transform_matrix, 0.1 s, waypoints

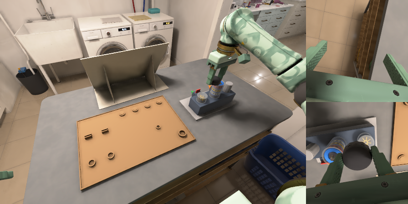R 485 -474 194, -1 3 -100, -8 100 3, 53. L 476 363 80, 42 0 -91, 0 -100 0, 110. Base. Head -25 44. Camera 161 -35 526, 65 -30 -70, -42 -91 0
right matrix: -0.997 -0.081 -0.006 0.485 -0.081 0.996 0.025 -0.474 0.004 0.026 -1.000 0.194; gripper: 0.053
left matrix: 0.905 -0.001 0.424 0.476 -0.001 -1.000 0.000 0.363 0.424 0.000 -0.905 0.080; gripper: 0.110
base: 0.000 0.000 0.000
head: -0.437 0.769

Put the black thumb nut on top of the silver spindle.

right matrix: -0.986 -0.167 -0.004 0.493 -0.167 0.986 0.013 -0.527 0.002 0.014 -1.000 0.209; gripper: 0.045
left matrix: 0.911 -0.001 0.412 0.476 0.001 -1.000 -0.004 0.363 0.412 0.004 -0.911 0.080
head: -0.434 0.772
